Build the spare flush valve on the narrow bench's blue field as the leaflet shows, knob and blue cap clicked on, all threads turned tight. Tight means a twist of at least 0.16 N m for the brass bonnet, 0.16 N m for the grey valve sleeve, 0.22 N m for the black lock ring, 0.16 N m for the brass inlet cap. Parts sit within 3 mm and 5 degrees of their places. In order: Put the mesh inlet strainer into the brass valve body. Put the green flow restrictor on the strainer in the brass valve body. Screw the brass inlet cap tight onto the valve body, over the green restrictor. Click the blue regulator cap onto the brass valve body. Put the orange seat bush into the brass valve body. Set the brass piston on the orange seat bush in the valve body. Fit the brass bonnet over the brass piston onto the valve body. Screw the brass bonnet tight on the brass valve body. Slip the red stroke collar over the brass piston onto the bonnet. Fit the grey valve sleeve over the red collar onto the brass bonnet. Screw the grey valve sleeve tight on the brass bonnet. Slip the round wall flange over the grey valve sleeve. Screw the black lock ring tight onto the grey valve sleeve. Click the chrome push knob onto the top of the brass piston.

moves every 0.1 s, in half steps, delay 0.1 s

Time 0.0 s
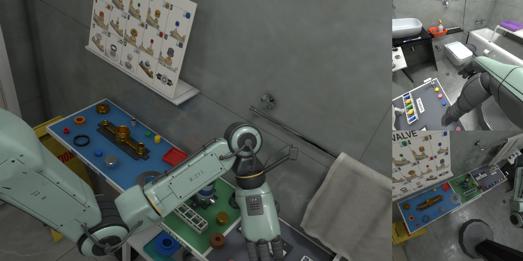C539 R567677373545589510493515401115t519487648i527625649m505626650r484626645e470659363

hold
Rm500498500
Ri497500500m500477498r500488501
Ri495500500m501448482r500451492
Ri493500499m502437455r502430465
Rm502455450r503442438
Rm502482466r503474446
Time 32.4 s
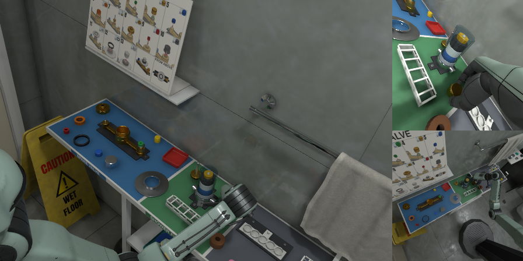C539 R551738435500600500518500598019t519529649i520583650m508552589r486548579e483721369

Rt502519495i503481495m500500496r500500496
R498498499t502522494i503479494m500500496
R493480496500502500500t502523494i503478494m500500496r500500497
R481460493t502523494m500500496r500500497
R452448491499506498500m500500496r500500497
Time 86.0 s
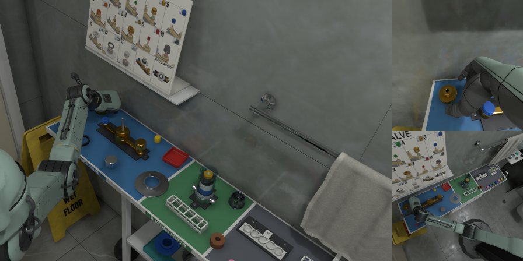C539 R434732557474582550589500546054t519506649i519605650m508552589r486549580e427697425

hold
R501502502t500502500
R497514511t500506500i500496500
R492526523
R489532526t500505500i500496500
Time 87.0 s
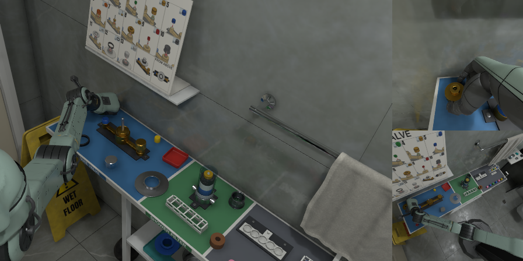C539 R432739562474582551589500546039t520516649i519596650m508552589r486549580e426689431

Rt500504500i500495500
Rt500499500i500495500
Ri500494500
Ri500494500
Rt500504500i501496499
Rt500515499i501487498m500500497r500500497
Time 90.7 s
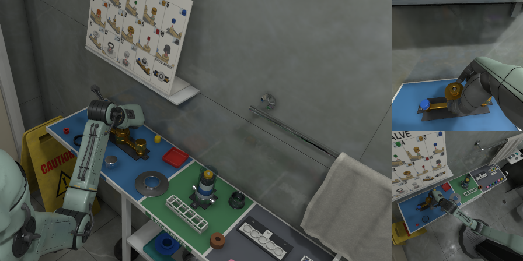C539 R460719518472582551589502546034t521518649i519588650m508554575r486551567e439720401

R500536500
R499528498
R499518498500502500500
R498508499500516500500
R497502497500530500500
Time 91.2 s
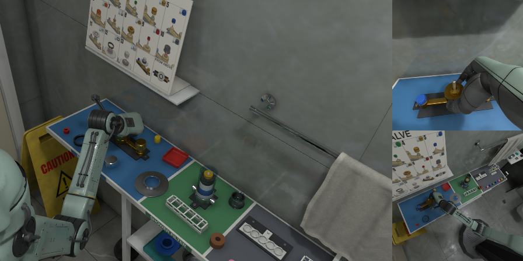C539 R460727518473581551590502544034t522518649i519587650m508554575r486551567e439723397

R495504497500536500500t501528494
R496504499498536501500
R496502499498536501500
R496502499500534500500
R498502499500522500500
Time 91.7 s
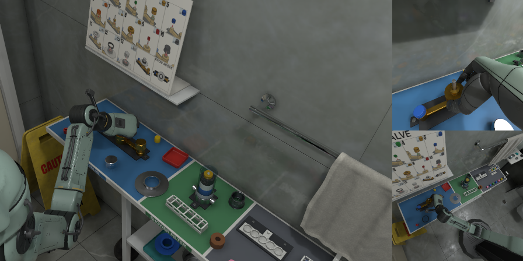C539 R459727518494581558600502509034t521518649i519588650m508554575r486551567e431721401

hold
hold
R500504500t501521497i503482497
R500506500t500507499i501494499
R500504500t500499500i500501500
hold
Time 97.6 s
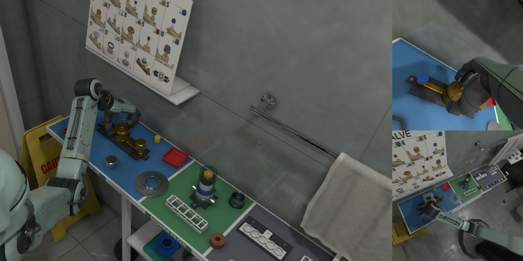C539 R454727520502600502574497567068t520513649i531599650m508602650r487548580e432707417

R533504431m500497500
R527504424m500493500
R504502441i498490500m500497500
R516502477i499488500m500499500
R543502513i500490500m500501500
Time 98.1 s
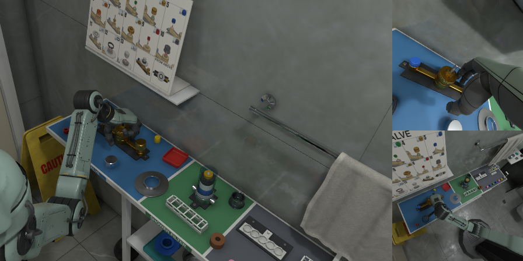C539 R460728506502600503574497567066t520513649i530599650m508598650r487548580e435716408

R538500554i501496500
R513496584i501502500
R477496581
R452498559i500503500
R442498522
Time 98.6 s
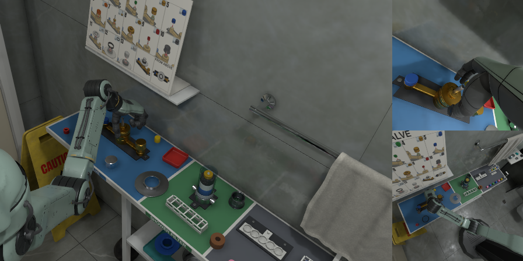C539 R460728523502600501574498567074t515505648i531598650m508599650r487548580e435704420

R450502483502500499500t506510501
R490502443t502504500
R534500420t500501500
R529502424t499499500m499494499
R502502439i498490501
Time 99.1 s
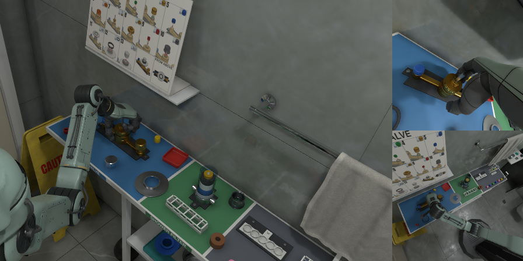C539 R459728511502600502574497567070t520515649i532607650m508600650r487548580e434712413

R513502473i499489500
R542500509i500490500
R539500551
R515500583i501501500
R481498582i501503500
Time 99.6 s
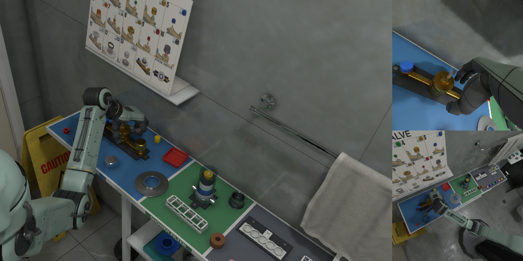C539 R465728513502600501574498567064t520514649i530595650m508598650r487548580e437712411

R453498563
R440498525i500502500
R446500486t506510500
R486502448
R532500422t500501500
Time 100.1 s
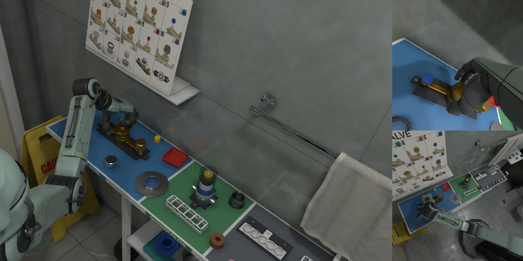C539 R455728519503600502574497567068t520514648i531600650m508604650r487548580e432708416

R530502421
R503502437t499499500i498491500
R513502472i499489500
R541500505i500489500
R540500547i500495500
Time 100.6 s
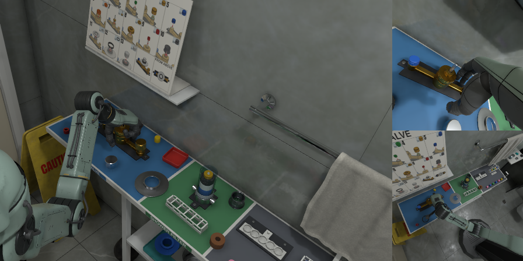C539 R461728506502600502574497567065t520514649i530598650m508598650r487548580e435716407

R516500581i501501500
R484498583i501503500
R454498567i500503500
R442498531
R445500490t506510501
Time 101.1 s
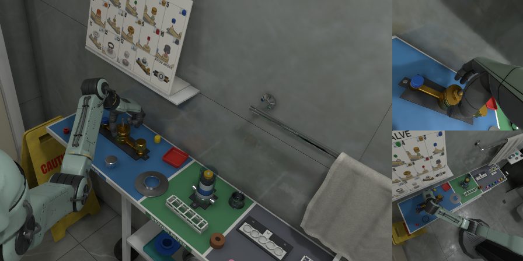C539 R459728523502600500574498568072t517507648i531598650m508598650r487548580e435704419

R482502451
R529500424t500501500
R532502421
R505502434
R510502468t500499500i500490500
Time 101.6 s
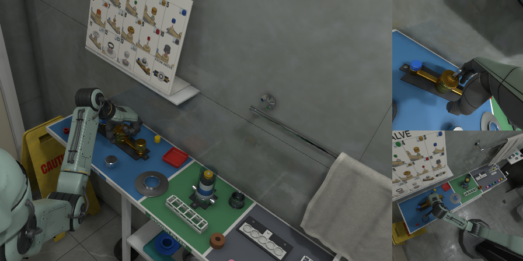C539 R459728508502600502574497567069t520514649i530606650m508599650r487548580e434714410

R537500500i501490500
R544500510
R524500506i500501500
R506498500
Ri500503500
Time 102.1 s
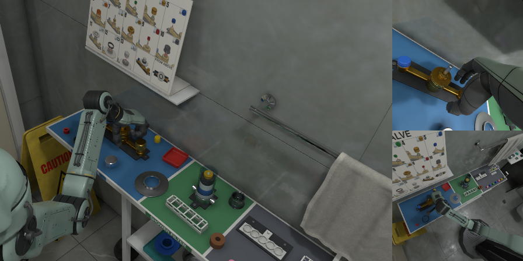C539 R466728507502600501574498567065t520513649i531597650m508598650r487548580e437715409

R498500501
R498500532
R496500574
R480498584
R459500568
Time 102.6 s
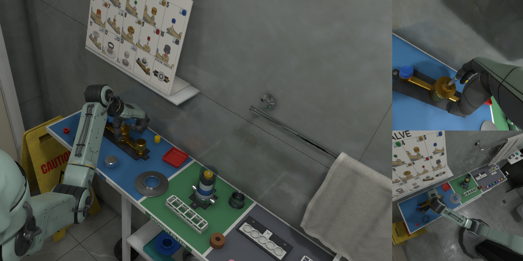C539 R464729519502600500574498567070t516510648i531599650m508598650r487548580e437707417

R447498532
R445500495t506511501
R477502455
R525502425t501501500
R534502420t500499500
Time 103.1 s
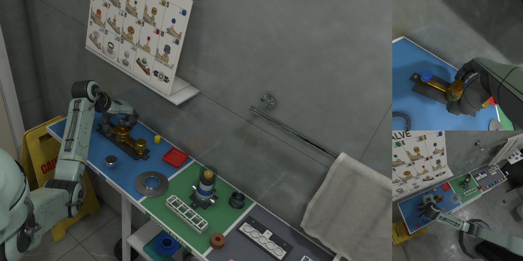C539 R455728517503600502574497567069t520515649i531602650m508604650r487548580e432708416

R508502431i498492501
R508502462i499489501
R537502498i500489500
R544502538i501492500
R523500575i501500500
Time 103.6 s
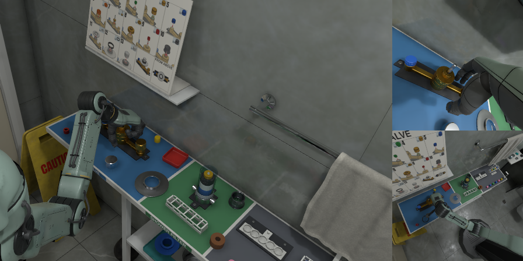C539 R464729510502600501574498567064t520514649i530595650m508598650r487548580e437714410

R491496586i500503500
R460496571i500504500
R444498536t503503500
R443500497t506510501
R474502458t503506500
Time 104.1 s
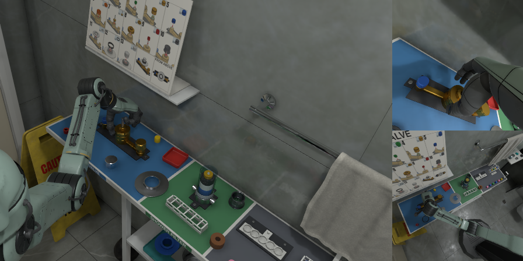C539 R456729523502600501574498567068t519511649i531599650m508598650r487548580e434704420

R519500428t500501500
R534502420
R510502431i499492500
R507502459i499488500
R533500493i499487500
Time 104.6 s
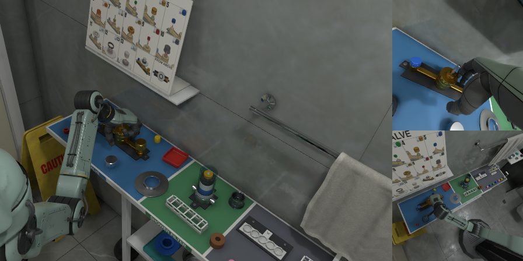C539 R459729507502600502574497567069t520514649i531606650m508598650r487548580e434715408

R543500534i500491500
R525498574i500499500
R495498587i500503500
R464498572i500504500
R455498540
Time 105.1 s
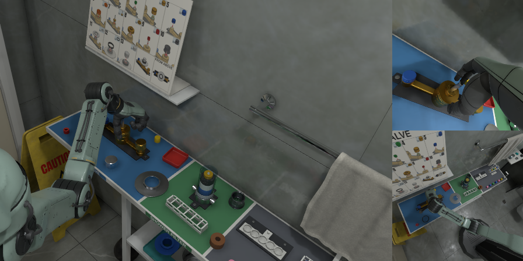C539 R462729521502600500574499567072t510507648i530597650m508598650r487548580e436705419

R469498500t511508501
R491502475t508509500
R500500479t505506500
R500498494t500501500
Rt498499500
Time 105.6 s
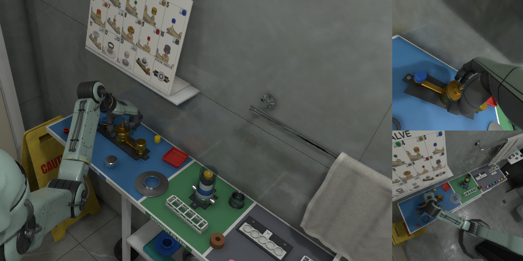C539 R458729519502600502574497567063t522516648i530598650m508598650r487548580e434707417

Rt497498500
hold
Rt499501500i500499500m500499500
Rt500505500i500495500m500495500
R498502501
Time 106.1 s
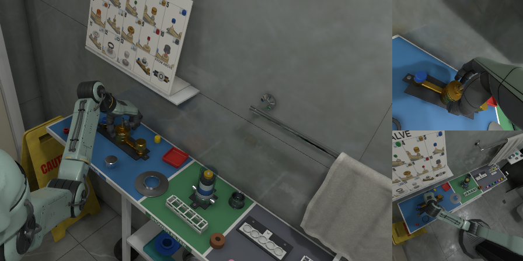C539 R458729520502600501574498567064t519515648i530598650m508598650r487548580e434707417

Rt500505500i500495500m500495500
R500498500t500499500i500495500m500495500
Ri500495500m500495500
Ri500495500m500495500
Rt500505500i500498500m500499500
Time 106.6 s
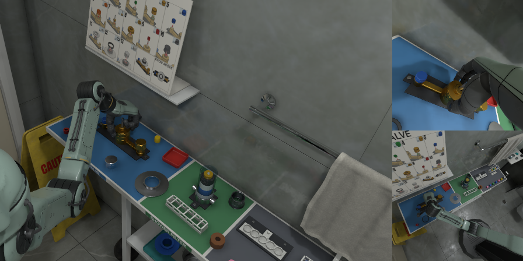C539 R458729520502600501574498567054t519516649i531589650m508590650r487548580e434707417

R500498500500504500500t501517498i499494499m500494498r500500497
R499498498500530500500t502528495i499488497m500489496r500500496
R500500500500560500500t503531494i499486497m500486496
R502498499500572500500t504531493i498484496m500484495r500500497
R501498498499572498500t507531493i498484497r500500497
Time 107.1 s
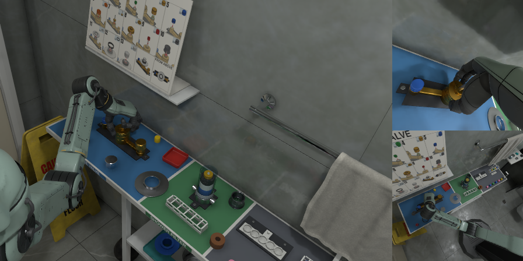C539 R458729520502600501591498542049t516520648i532588650m508589649r487548576e431703420

R501498498499562498500r500500497
R501498498500552500500t513531493i497485497m498483495r500501497
R500498500500548500500t516531494r500501497
R499498498498544501500
R499498498500528500500t516532493r500501497
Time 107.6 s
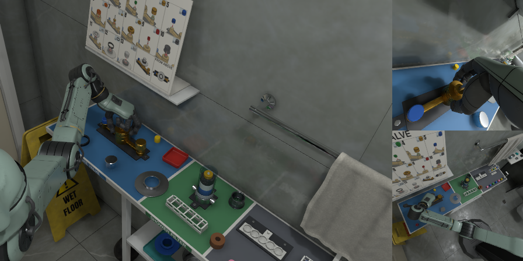C539 R458729520503600500600497491048t512520648i533587650m508589649r487549571e428686432

hold
Rt518532493m500485496r500501498
hold
Rt515524496i497488498m500489497r500501499
R501502502t505508499i499496499m499496499r500500501
R501504502t499500500i500500499m499500500
R501502502t500499500i500501500m500501500r500499501
